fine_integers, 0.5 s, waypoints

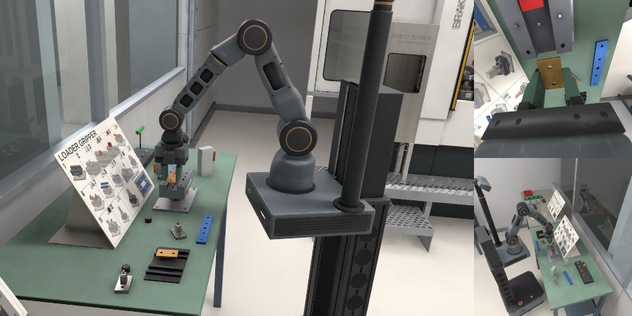R 429 -77 995, 0 0 -100, -96 29 0, 32. Base. Camera 512 1152 1516, -22 -91 -34, -98 21 6
42859,-7671,99485,18726,-25219,-64,3162,0,0,0

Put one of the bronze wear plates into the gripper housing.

42257,-12350,97167,18827,-25130,-52,1961,0,-1,0
